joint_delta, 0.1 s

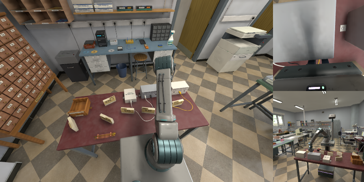R joints 9 56 -21 91 27 41 -42, 563 -218 57, -4 1 -100, 0 -100 -1, 16. Torso joints 595. Base. Head -9 49. Camera -2 139 804, 66 -10 -75, -15 -99 0

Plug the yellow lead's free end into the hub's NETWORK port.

R503501505497507488500484 B500500500
